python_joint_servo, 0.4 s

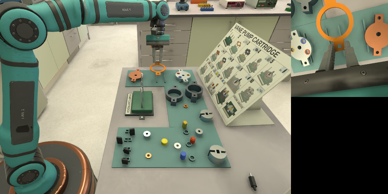R joints -38 16 83 -18 95 -51, 660 385 94, -1 -38 -92, -100 1 0, 22. Camera 609 -406 496, -1 78 -63, 100 0 -1
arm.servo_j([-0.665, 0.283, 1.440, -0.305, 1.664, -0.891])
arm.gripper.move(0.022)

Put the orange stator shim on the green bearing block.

arm.servo_j([-0.593, 0.130, 1.512, -0.327, 1.725, -0.984])
arm.gripper.move(0.012)
